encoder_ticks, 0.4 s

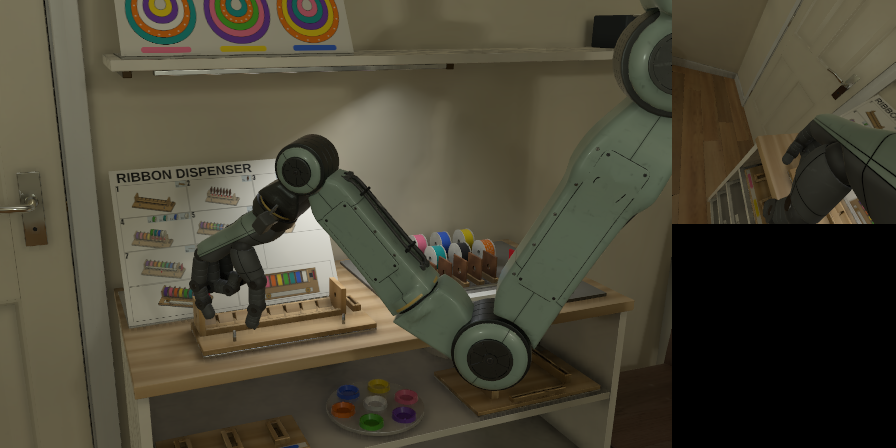R joints 8 20 118 -7 -102 7, 627 -79 129, 0 0 -100, 95 -31 0, 36, tips 19 18 148, 20 94 150, 8 52 90, -13 48 80. Torso joints 604. Base. Camera 344 842 542, 13 -95 -28, -99 -13 0
2137,2274,3395,1974,891,2125,36,19,18,148,20,94,150,8,52,90,-13,48,80,604,0,0,2048

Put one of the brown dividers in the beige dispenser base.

2140,2274,3394,1976,892,2124,36,20,18,148,20,93,150,8,52,90,-14,48,80,604,0,0,1966
